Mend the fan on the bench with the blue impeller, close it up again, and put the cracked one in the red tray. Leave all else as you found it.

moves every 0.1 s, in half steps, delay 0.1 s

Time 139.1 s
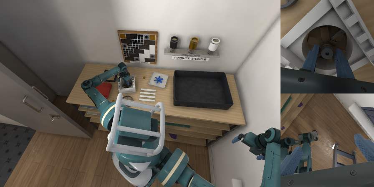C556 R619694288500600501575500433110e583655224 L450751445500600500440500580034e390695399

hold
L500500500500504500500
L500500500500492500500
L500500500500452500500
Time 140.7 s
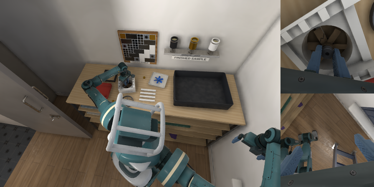C556 R619694288500600501575500433110e583655224 L450751445500600500448500415023e390695399

L500500500502388500500
L500496500500426500500
L500492500
hold
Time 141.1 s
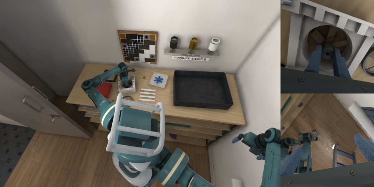C556 R619694288500600501575500433110e583655224 L450751445500600500519500402023e390695399

hold
hold
L504476501
L512452504
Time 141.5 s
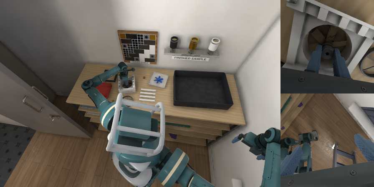C556 R619694288500600501575500433110e583655224 L450750445500600500521500402023e390695399

L541438512500506500500
L572440521500514500500
L599458530500518500500e604556559
L608482531500520500500e607524555
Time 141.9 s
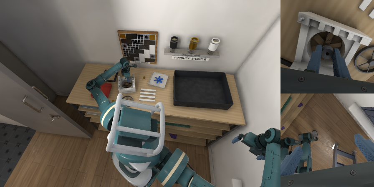C556 R618694288500600501575500433110e583655224 L457739448500600500516500401023e398702405

L612508532500522500500e600508544
L606530531502520500500
L589564526502516500500
L568590521502512498500
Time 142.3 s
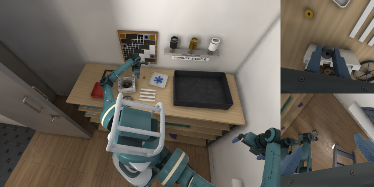C556 R619694288500600501575500433110e583655224 L480739454500600500501500400023e420706414

L539598512500508498500
L517590507
L504568503
L500546500
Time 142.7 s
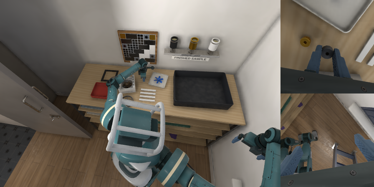C556 R619694288500600501575500433110e583655224 L490756457500600500495500400023e429713415

L500522500
hold
hold
hold
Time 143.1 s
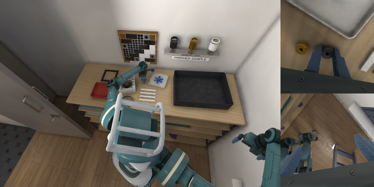C556 R619694288500600501575500433110e583655224 L490762457501600500495500400023e429715414

L498504500500500500510
L498504500500500500509
hold
hold
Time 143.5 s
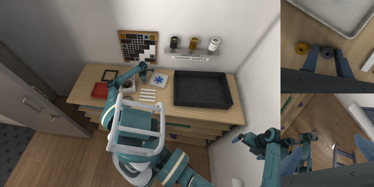C556 R619694288500600501575500433110e583655224 L490762457501600500495500400032e429715414

L498488500
L498464500
L488430498
L471406491
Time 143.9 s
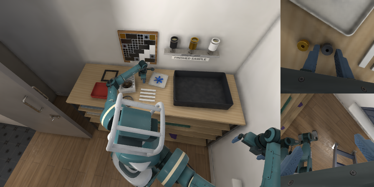C556 R619694288500600501575500433110e583655224 L490757457500600500495500400032e428714414

L444404483500500500506
L417424475
L395454469
L382480465
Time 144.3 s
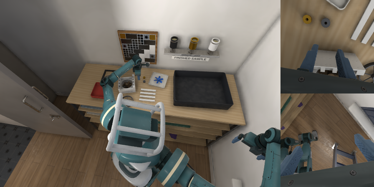C556 R619694288500600501575500433110e583655224 L476740453500600501495501400038e418707414

L384498466
L392508469
L419518477
L454534487
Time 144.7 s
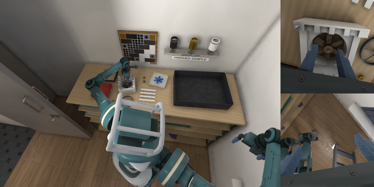C556 R619694288500600501575500433110e583655224 L453740447500600501495501400038e396698403

L483536493
L496522499
hold
hold
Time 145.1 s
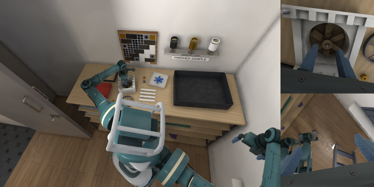C556 R619694288500600501575500433110e583655224 L450745446500600500495500400038e390693399

hold
L502518500
L502536500
L500544500
L500536500
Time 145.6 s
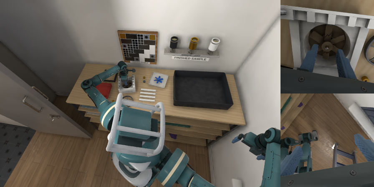C556 R619694288500600501575500433110e583655224 L450749445500600500495500400038e390694399

L500524500
L500512500500500500462
hold
L500502500
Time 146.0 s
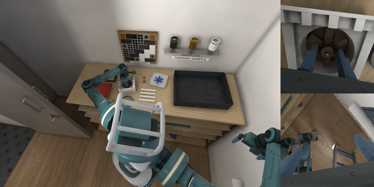C556 R619694288500600501575500433110e583655224 L450754446500600500495500400034e390695399

hold
hold
L500474500
L500444500
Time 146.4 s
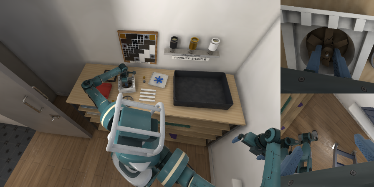C556 R619694288500600501575500433110e583655224 L450754446500600500495500400025e390695399

L498408500
L492386497
L475378494
L455386491
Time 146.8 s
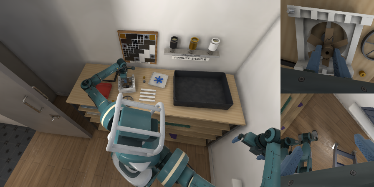C556 R619694288500600501575500433110e583655224 L449737445500600500495500400025e390693399

L426408484
L400434478
L382464475e437428411
L376486475e444436404
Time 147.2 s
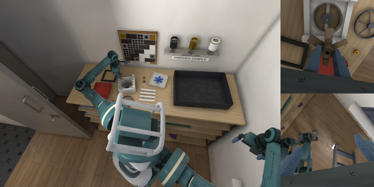C556 R619694288500600501575500433110e583655224 L435718442500600500495500400025e383683391

L374504474e454446404
L376516475e464460409
L382538475e472476421
L394562477
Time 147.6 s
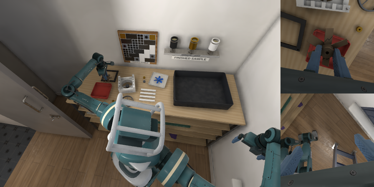C556 R619694288500600501575500433110e583655224 L409718437501600500495500400025e373672372

L418588483
L441602487
L469596493
L486576498e497514504
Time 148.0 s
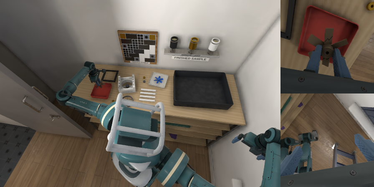C556 R619694288500600501575500433110e583655224 L391735434501600500495500400025e370671362

L496544499
hold
hold
hold
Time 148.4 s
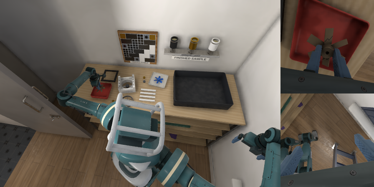C556 R619694288500600501575500433110e583655224 L389745433500600500495500400025e369673363

hold
L500522500
L500544500
L500556500
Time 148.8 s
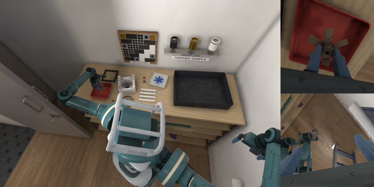C556 R619694288500600501575500433110e583655224 L390748433500600500495500400025e369673363

L500550502
L503538505
L503524507
hold
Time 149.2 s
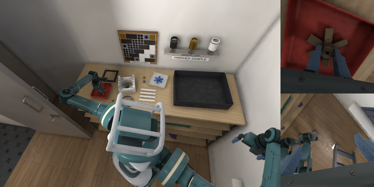C556 R619694288500600501575500433110e583655224 L390757434500600500495500400025e370674366

hold
hold
L500502502500500500510
L500502502500500500509
hold
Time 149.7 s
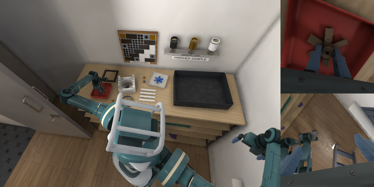C556 R619694288500600501575500433110e583655224 L390758434500600500495500400025e370674367

hold
L500486498
L502460500
L518438503e498496490
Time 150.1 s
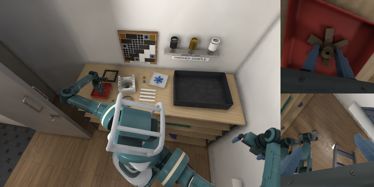C556 R619694288500600501575500433110e583655224 L390757434500600500495500400034e370674367

L545426509
L576434516500502500504
L604452522
L622470525500502500500
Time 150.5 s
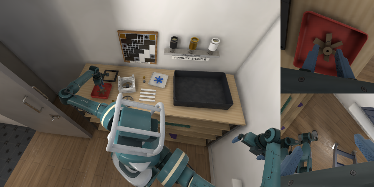C556 R619694288500600501575500433110e583655224 L398743436500600500495500400038e371674367

L627482526500502500500e530536578
L627490526e538548583
L627494526500502500500
L627496526500502500500
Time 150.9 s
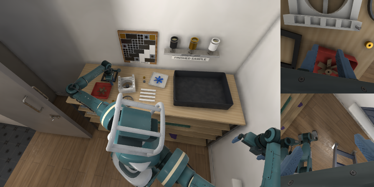C556 R619694288500600501575500433110e583655224 L424738441500600500493500400038e377680382

L629498526
L629500526500502498500
L627502526500504498500
L627502526e603542569
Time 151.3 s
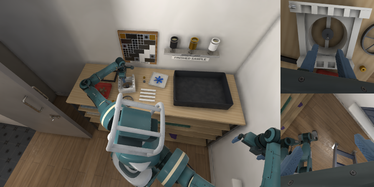C556 R619694288500600501575500433110e583655224 L451738446500600500492500400038e392693400

L627502526500502500500
L627504526502502500500
L627508526
L627508526500504500500
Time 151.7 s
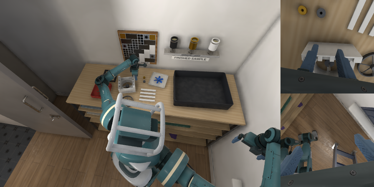C556 R619694288500600501575500433110e583655224 L477738451500600500490500400038e414701413

L627510526
L626514526
L624522525502502498500
L608530521
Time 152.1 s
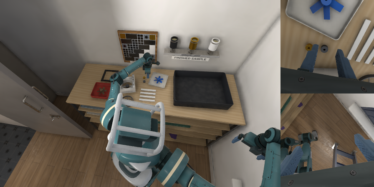C556 R619694288500600501575500433110e583655224 L503740457499600499489499401038e441702418

L580538517
L547534511502502500500
L517520507
hold
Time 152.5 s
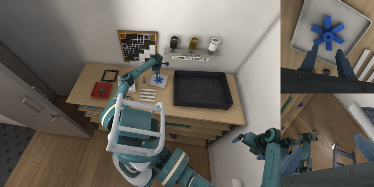C556 R619694288500600501575500433110e583655224 L521747460499600500487500401038e461702416

L498500502500500498500
hold
L506506499
L517514497
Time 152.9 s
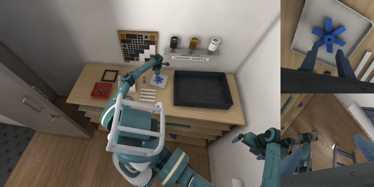C556 R619694288500600501575500433110e583655224 L521747460500600500487500401038e461702416

L519522495
L512528498
L504532499
L500532500
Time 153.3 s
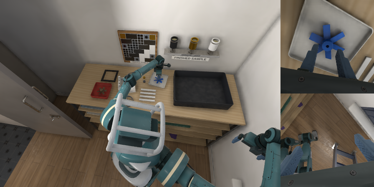C556 R619694288500600501575500433110e583655224 L525751459500600500487500401038e464703415

L500526500
L500516500
L500508500500500500462
hold
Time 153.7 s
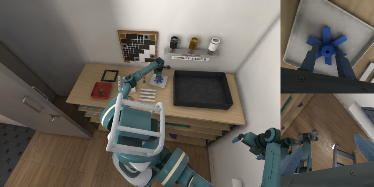C556 R619694288500600501575500433110e583655224 L525757459500600500487500401038e464706414

hold
hold
hold
L500500500
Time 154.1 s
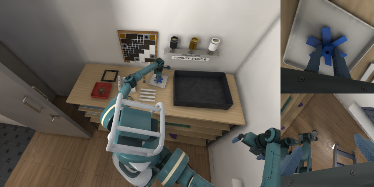C556 R619694288500600501575500433110e583655224 L525757459500600500487500401024e464706414

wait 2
L498478500
L494450499
L480422497
L461408492500498500500
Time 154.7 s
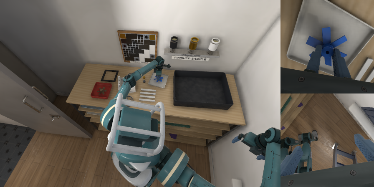C556 R619694288500600501575500433110e583655224 L524750459500600500487500401024e463704415

L433412487500494500500
L413428484498494500500
L396452480498494500500
L388468478498494500500e383494500
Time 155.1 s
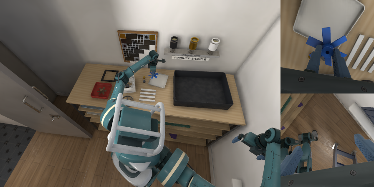C556 R619694288500600501575500433110e583655224 L509734457501600501490501400024e450699418

L384482478498492502500e378484491
L382492475498492502500e381490481
L382498475498492500500e383496471
L382500477498492500500e388492464
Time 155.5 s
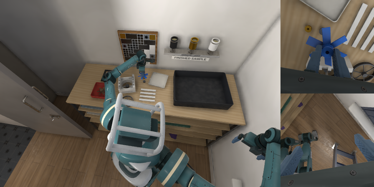C556 R619694288500600501575500433110e583655224 L485730452500600501495501400024e425697417

L382500477500494500500
L384502478500494502500
L392502479500494502500
L406508481498494500500
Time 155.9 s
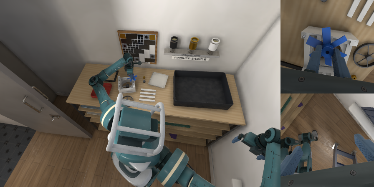C556 R619694288500600501575500433110e583655224 L461730448500600501500501400024e402695408

L437526488498496500500
L468546495
L492558499
L498556500
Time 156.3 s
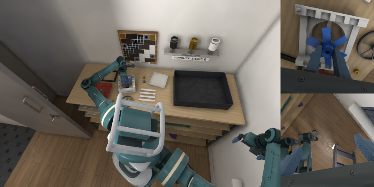C556 R619694288500600501575500433110e583655224 L450737445500600500503500400024e391692400

L500536500
L500514500
hold
hold
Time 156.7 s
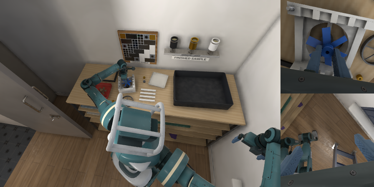C556 R619694288500600501575500433110e583655224 L450743445500600500503500400024e390692399

L500510502
L500524502
L500536500
L500538500
L500538500
